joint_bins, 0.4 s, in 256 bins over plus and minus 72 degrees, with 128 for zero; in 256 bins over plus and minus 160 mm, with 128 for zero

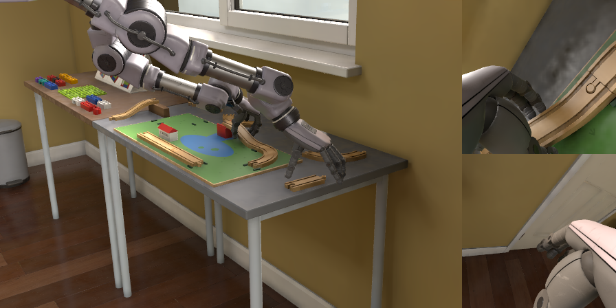R joints 47 -21 17 141 34 -142, 618 74 824, 0 0 -100, 100 0 0, 96, tips 15 -12 123, 26 105 124, 5 106 125, -16 106 122, -40 102 103. L joints -4 17 73 -26 -58 52, 373 518 780, -25 25 -93, -71 -70 0, 46, tips 15 -16 124, 23 -77 125, 5 -77 125, -12 -42 58, -28 -40 52. Torso joints 566. Base. Camera 702 -1226 1332, -20 92 -33, 98 20 -4

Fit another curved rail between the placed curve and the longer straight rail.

128 128 128 128 128 128 255 128 128 128 128 128 128 128 128 128 128 128 128 128 128 128 126 130 138 132 121 124 149 128 131 128 128 124 128 128 124 128 128 129 132 128 129 131 128 128 128 128
